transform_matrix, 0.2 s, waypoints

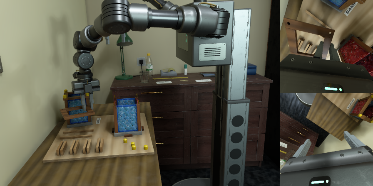R 466 -203 396, 0 0 -100, 71 71 0, 110. L 594 182 142, 1 0 -100, -93 -38 -1, 21. Base. Camera 414 1244 488, -5 -96 -27, -100 6 -5
right matrix: -0.706 0.708 -0.002 0.466 0.708 0.706 0.000 -0.203 0.001 -0.001 -1.000 0.396; gripper: 0.110
left matrix: 0.379 -0.925 0.007 0.594 -0.925 -0.379 -0.001 0.182 0.003 -0.006 -1.000 0.142; gripper: 0.021
base: 0.000 0.000 0.000

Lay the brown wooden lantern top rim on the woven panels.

right matrix: -0.706 0.708 -0.001 0.466 0.708 0.706 0.000 -0.203 0.001 -0.001 -1.000 0.396
left matrix: 0.526 -0.851 0.001 0.584 -0.851 -0.526 -0.001 0.178 0.001 -0.001 -1.000 0.183; gripper: 0.016
